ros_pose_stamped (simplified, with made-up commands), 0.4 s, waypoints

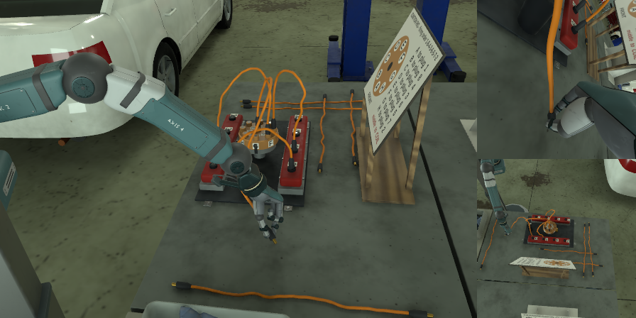R -39 -671 903, -40 10 -91, 43 -86 -28, 2, tips 15 35 124, 16 60 125, 7 45 63. Base. Camera -819 -443 1660, 82 -17 -55, -25 -97 -7
pose: {position: {x: -0.0394, y: -0.6707, z: 0.9033}, orientation: {x: -0.946, y: -0.248, z: 0.183, w: 0.102}}
gripper: {position: 0.0024}
thumb: {thumb_x: 0.0153, thumb_y: 0.0350, thumb_z: 0.1239}
index: {index_x: 0.0160, index_y: 0.0596, index_z: 0.1254}
middle: {middle_x: 0.0067, middle_y: 0.0452, middle_z: 0.0626}
base: {forward: 0.0000, left: 0.0000, turn_left: 0.000}

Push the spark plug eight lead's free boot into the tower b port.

pose: {position: {x: -0.0208, y: -0.6199, z: 0.9658}, orientation: {x: -0.989, y: -0.053, z: 0.064, w: 0.126}}
gripper: {position: 0.0000}
thumb: {thumb_x: 0.0193, thumb_y: 0.0658, thumb_z: 0.1093}
index: {index_x: 0.0220, index_y: 0.0282, index_z: 0.1095}
middle: {middle_x: 0.0067, middle_y: 0.0452, middle_z: 0.0625}
base: {forward: 0.0000, left: 0.0000, turn_left: 0.001}
